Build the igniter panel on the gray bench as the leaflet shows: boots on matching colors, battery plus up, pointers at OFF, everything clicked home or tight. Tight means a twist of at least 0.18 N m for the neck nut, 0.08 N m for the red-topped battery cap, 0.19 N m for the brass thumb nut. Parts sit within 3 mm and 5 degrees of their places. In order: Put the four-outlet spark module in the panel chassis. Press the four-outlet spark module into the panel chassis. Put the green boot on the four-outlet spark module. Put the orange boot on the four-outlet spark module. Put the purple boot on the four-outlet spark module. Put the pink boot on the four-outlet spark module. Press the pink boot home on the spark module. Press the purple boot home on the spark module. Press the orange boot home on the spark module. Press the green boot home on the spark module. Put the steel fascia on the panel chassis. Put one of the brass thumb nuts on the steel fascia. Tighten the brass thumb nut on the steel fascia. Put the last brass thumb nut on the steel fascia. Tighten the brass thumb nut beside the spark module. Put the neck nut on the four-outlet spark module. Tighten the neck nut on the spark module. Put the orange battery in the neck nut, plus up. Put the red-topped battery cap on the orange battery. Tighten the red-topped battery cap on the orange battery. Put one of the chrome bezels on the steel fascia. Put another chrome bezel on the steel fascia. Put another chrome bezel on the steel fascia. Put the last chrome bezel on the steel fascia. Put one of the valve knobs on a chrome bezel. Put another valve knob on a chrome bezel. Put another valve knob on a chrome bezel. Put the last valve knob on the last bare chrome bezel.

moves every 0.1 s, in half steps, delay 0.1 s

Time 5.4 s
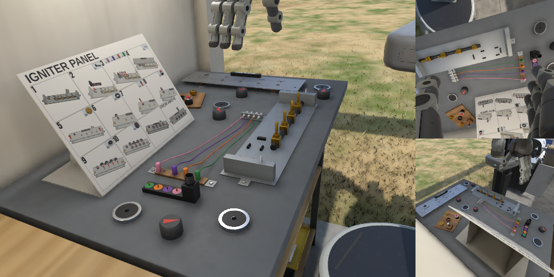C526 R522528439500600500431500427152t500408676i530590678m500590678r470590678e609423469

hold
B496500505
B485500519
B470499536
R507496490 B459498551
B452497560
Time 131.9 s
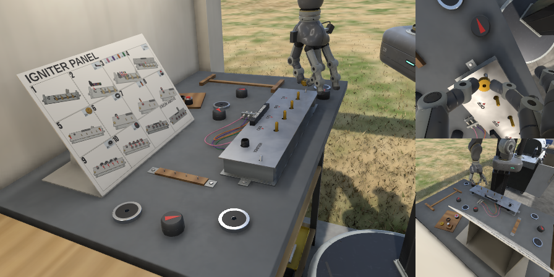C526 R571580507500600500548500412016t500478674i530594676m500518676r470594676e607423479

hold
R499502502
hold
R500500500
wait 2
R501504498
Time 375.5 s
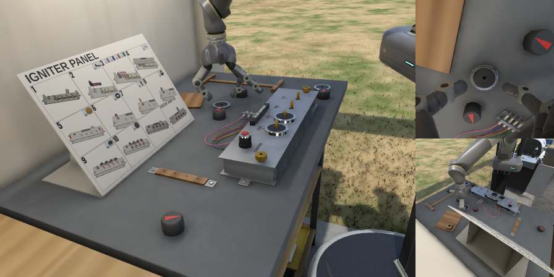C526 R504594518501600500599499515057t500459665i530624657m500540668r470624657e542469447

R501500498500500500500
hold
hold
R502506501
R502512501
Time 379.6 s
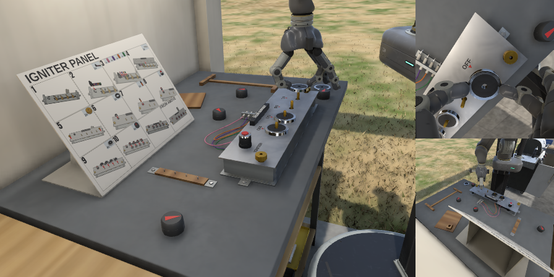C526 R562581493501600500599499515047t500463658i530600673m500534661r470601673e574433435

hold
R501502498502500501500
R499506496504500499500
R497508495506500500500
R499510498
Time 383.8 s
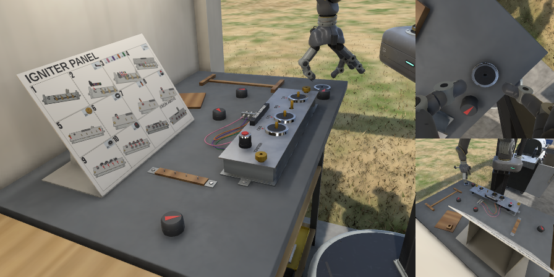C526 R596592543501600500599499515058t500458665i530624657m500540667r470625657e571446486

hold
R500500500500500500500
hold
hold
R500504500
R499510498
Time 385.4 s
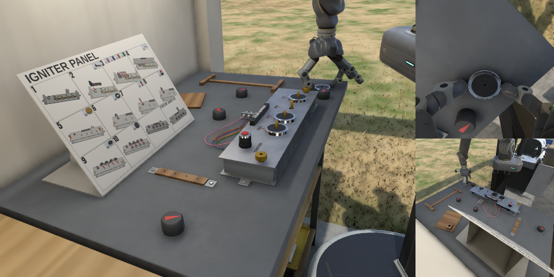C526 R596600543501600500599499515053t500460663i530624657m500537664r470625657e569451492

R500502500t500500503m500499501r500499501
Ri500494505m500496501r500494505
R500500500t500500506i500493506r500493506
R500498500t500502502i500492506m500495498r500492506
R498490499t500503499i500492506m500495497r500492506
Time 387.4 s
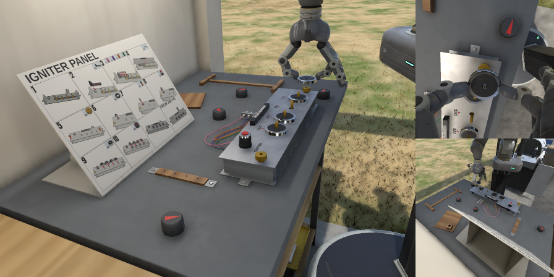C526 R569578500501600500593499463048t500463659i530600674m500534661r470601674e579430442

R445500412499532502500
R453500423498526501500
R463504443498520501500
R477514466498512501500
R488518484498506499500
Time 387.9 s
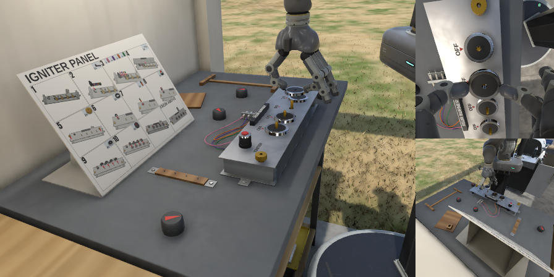C526 R555578478501600500579499439048t500463659i530600674m500534661r470601674e580432421

R495510494
hold
R502500501
hold
R499502502502500501500
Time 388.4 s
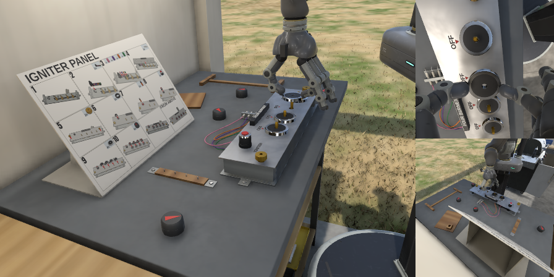C526 R554581475501600499578498437048t500463659i530600674m500534661r470601674e577434420

R499506502
R500508500502500501500
R499510502502500501500
R500510500
R500510500t500503499m500493497r500499500
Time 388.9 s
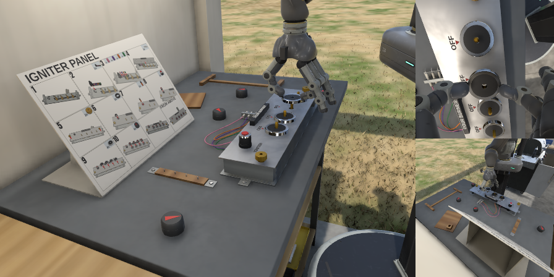C526 R554583476501600500578500437048t500463659i530600674m500534661r470601674e576435420

R500510500
R500512500
R500512500
R500510500
R500510500
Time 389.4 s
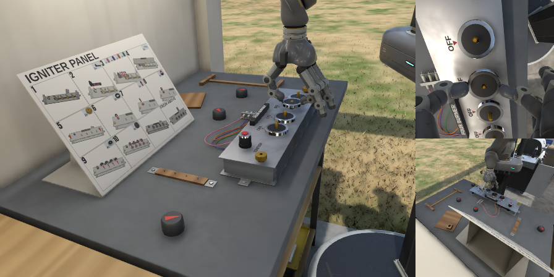C526 R554586476501600501578500437048t500462659i530600674m500533660r470599674e573437420

R500510500
R500510500
R500508500
hold
hold
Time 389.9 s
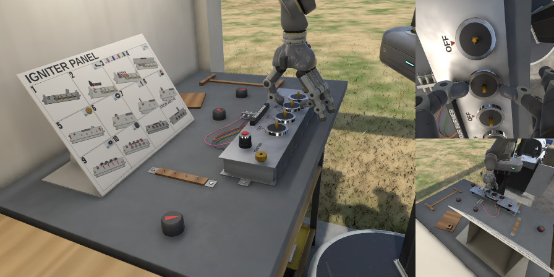C526 R554589476501600501578500437048t500462659i530600674m500533660r470600674e571439421

hold
Rt500502500m500497499
R500498500t500500499m500499500
R500494500t500499501m500502500
R500492500t500497505m500503503
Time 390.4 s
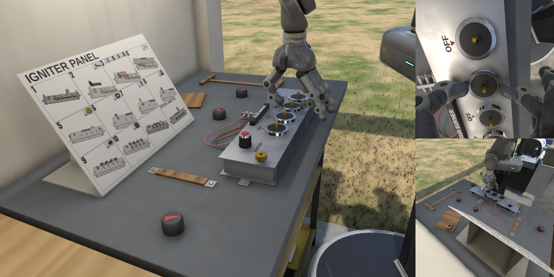C526 R554589476501600501578500437048t500462659i530600674m500533660r470600674e571439421

R502486501t500496506m500505505
R502480501t500498504i500512493m500505507r500512493
R500480500i500516490r500516490
R500484500t500501500i500515490r500516490
R498490499i500512491r500513491
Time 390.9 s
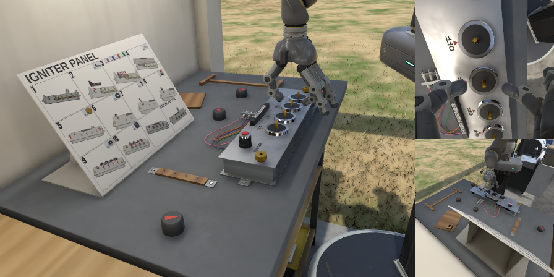C526 R554584476501600501578500437058t500459665i530610669m500540667r470608669e575436420

Ri500510492r500510492
R500500500t500499500i500507494r500507494
hold
Rt500499501
Rt500493505i500503497m500506504r500501499
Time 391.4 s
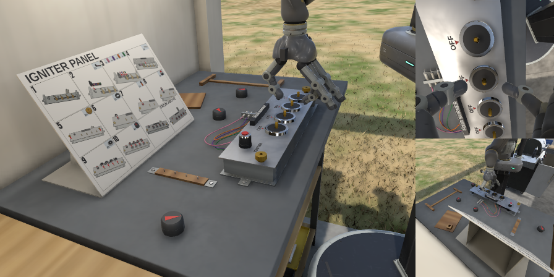C526 R554583476501600501578500437058t500459665i530622659m500540668r470623658e576436419

Rt500476512m500523510r500501499
Rt500464512m500540511
Rt500457506m500538507
Rm500525501
Rm500514498
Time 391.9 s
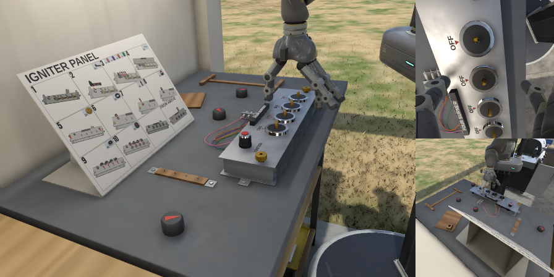C526 R554583476501600501578500437140t500418678i530622659m500581680r470624657e576436419

Rt500494499
Rt500497499m500504499
R499496502t500503500i500503497m500496500
R498478506500496500500t500511499m500488500
R493462515500492500500m500488500
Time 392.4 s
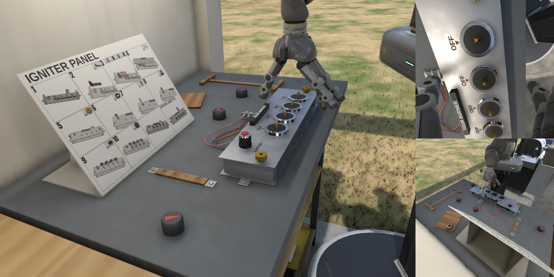C526 R554582476501600501578500437152t500410677i530622660m500587678r470624657e576436419

R483468535500482500500t500510499i500503497m500489499
R472482556500468500500t500508500m500489500
R462492576501458498500t500508500m500488500
R457498587501452498500t500507500m500488500
R455500593500448500500t500507500m500488500
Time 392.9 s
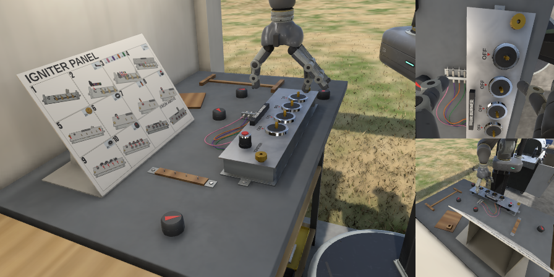C526 R547576490501600501592499462119t500425676i530621660m500568678r470624657e575434427

R454500597499446502500t500507500m500488500
R454498597499446502500t500508499m500488500
R454500597500446500500t500508499m500488500
R452500596500446500500t500509500m500488500
R454500595499446502500t500509500m500488500
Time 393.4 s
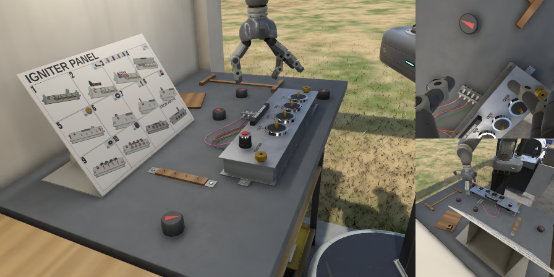C526 R534576517502600500599498514091t500435676i530621660m500550678r470624657e564440448

R459504588499452502500t500510500m500495500
R465512575499458502500t500510500m500495500
R472530556501468502500t500510500m500496500
R479546540501478502500t500511500
R489550522501488502500t500512500
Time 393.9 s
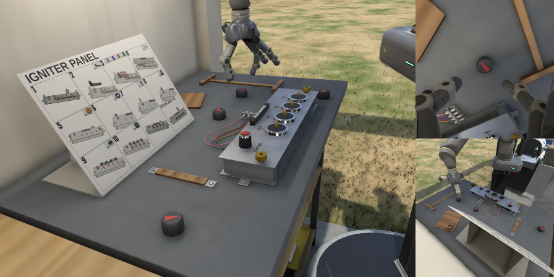C526 R524581538502600500585499552069t500448676i530621660m500540678r470624657e558450467

R496542507t500501500m500496500r500500501
R500524500t500503499i500501499m500492498r500496504
Rt500501500i500504496m500499500r500500501
Rt500505499i500503497m500497499r500498501
R501500498500500500500t500502500i500505496m500504501r500502498
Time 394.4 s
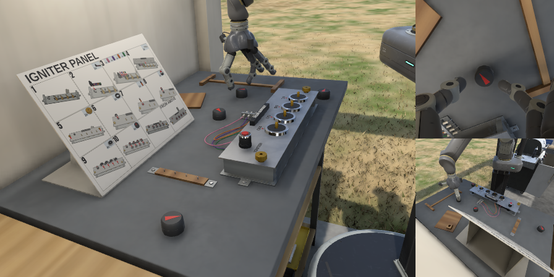C526 R523589540501600500584499555056t500455676i530620661m500535677r470624658e555455471

R501502498t500504500i500503497r500502498
R500508500r500503497
R502516501i500505496m500502500r500505496
R502526501i500505496
R501532498
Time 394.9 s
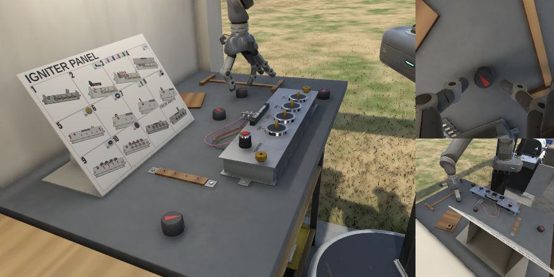C526 R523591540501600500584499555055t500459676i530620661m500538678r470622660e554456472

R498528499i500503497r500503497
R500516500
R500506500
Rr500503497
R500500500
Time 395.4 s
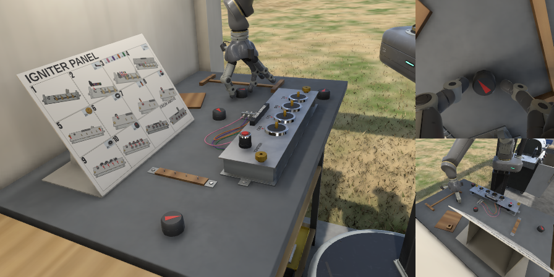C526 R523596540501600500584499555055t500460676i530624657m500538678r470622659e552460474

hold
Rt500503500m500497500r500502498
Rt500511500m500488500
Rt500512500
Rt500508500m500493500r500503497
Rt500506499i500498502m500491498r500502498
Rt500515495i500493506m500475491r500499501
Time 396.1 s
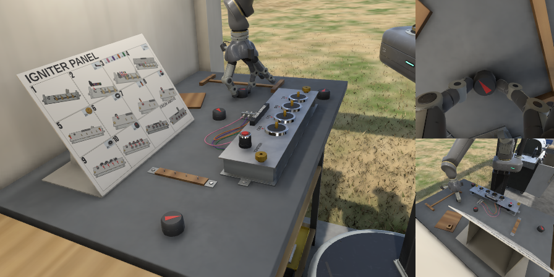C526 R523596540501600500584499555038t500468676i530624657m500530678r470621660e552460474

Rt500525490m500461482r500496503
Rt500527489i500492506m500460481r500493505
Rt500528489i500492506m500459480r500492506
Ri500492506r500492506
Ri500492505r500492505
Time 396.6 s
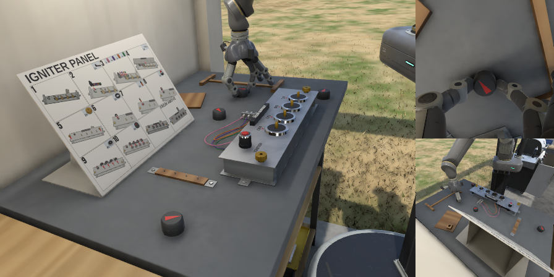C526 R523596540501600500584499555034t500470675i530614665m500528677r470613666e552460474

Ri500492505r500493505
R500498500i500492505r500495503
R500492500i500492505r500495503
R500484500i500492504r500499500
R503468497r500499501
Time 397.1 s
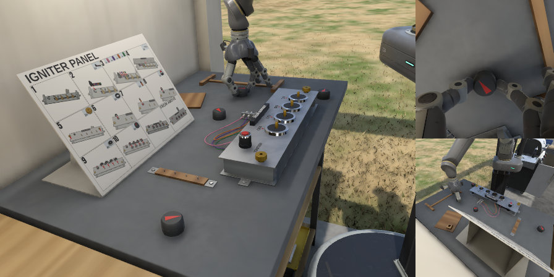C526 R523595540501600500584499555034t500470675i530602673m500528677r470603673e552459473

R507452490i500496502r500498501
R520450475500502500500i500496502r500497501
R535458461500504500500r500501499
R552468439501506498500r500499500
R568478420499510498500i500499500r500497502
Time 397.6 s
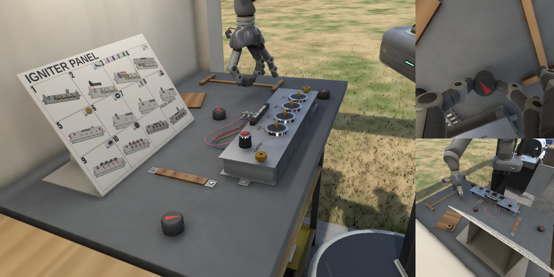C526 R529584533500600501585499553034t500470675i530595676m500528677r470603673e558449467

R576482408498510499500
R579484405498510499500
R581484408499510498500r500499500
R578484409499510498500r500501499
R569484419501510498500
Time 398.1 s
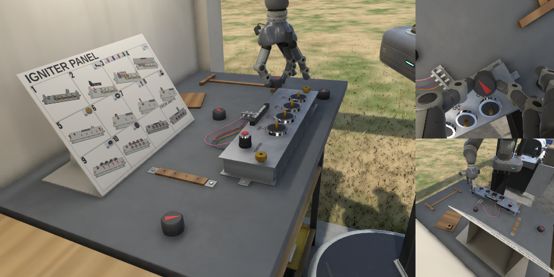C526 R550579508500600500589500545034t500470675i530594676m500528677r470598675e573433453

R558488432499508498500r500499500
R542494450499506498500
R526500468r500497501
R514502483r500497501
hold
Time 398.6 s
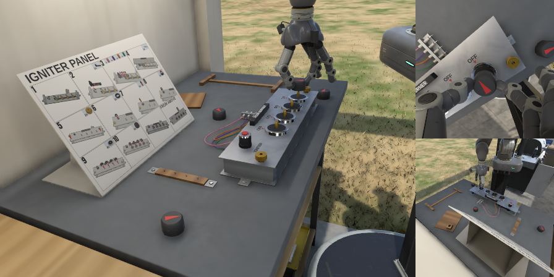C526 R562577493500600501592499539034t500470675i530595676m500528677r470597675e587425445

hold
hold
R498506501498498499500
R498510501
R498512501500498500500
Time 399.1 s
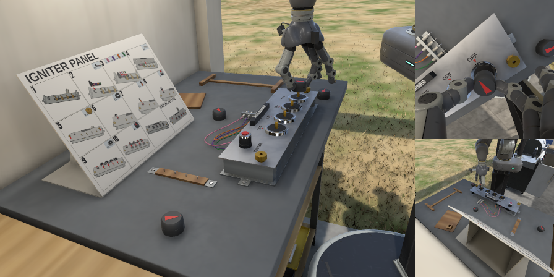C526 R562578493501600500592499540034t500470675i530594676m500528677r470595676e586425445

R498510499
R500512500
R500516500
R500520500
R500520500e485508516
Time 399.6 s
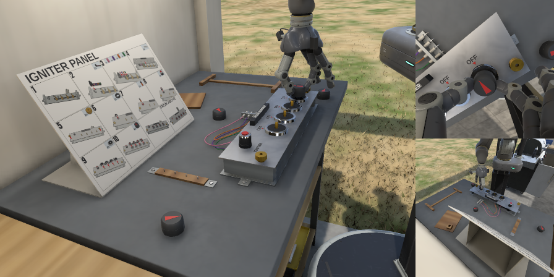C526 R562582493501600500591499541034t500470675i530594676m500528677r470595676e583427447

R500520500e485508516
R500526500e481512515
R500514500e492506506
R501502498e503502497
R500500500e501500498
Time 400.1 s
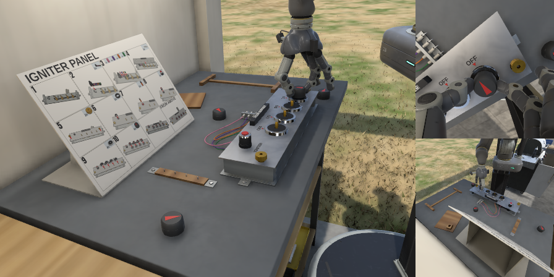C526 R562583493501600500591499541034t500471674i530594676m500528676r470595676e581428449

Re498500501
hold
hold
R500500500
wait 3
Rt500517495m500474491
Rt500503499m500495499
Rt500499500m500501500
Rt500498500m500502500
Rt500497500m500503500
Rt500493500i500506497m500506500r500505497
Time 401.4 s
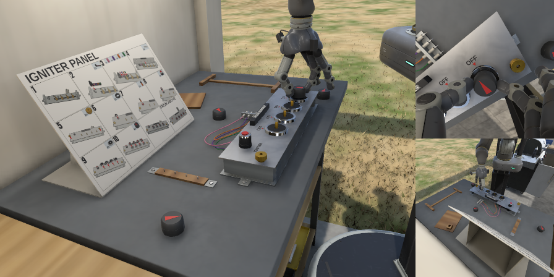C526 R562582493501600500591499541039t500468675i530595676m500531677r470595676e582427448

Rt500491501i500516491m500507501r500516491
Rt500493501i500517491r500520488
Ri500516490r500518489
Ri500514490r500512492
Ri500512491r500509493
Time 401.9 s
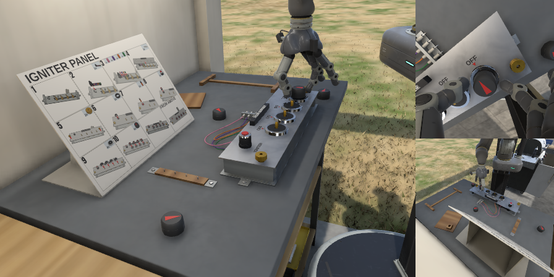C526 R562583493501600500591499541054t500460676i530613666m500538678r470615664e582428449

R500496500i500509493r500507494
R500486500i500505496r500505496
R502468501
R506458506r500502499
R518464516500502500500
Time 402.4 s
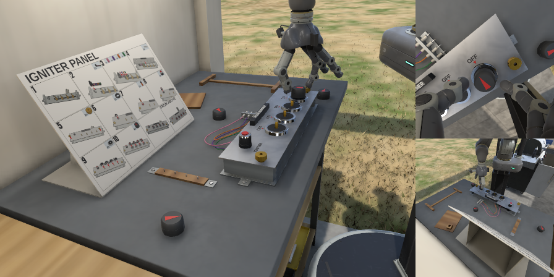C526 R562578493501600500591499541055t500460676i530624657m500538678r470624657e585426447

R532480533501504498500
R551498553501506498500
R567510569500506500500
R575514575500508500500
R573514575500508500500
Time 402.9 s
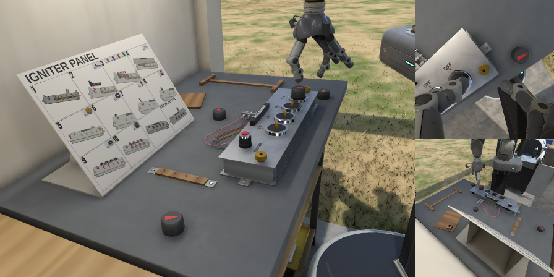C526 R575575506501600500593499537055t500460676i530625657m500538678r470624658e591423452

R564518565500506500500
R551526551502504499500
R536538538502504499500
R522546523
R511544512
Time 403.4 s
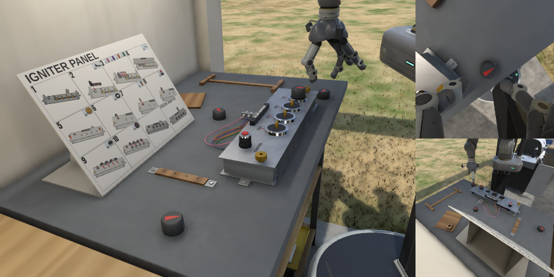C526 R590583521501600500595499532055t500460676i530625657m500538678r470624658e587428469

R505530504
R502514499
hold
hold
hold
R499508502500502500500
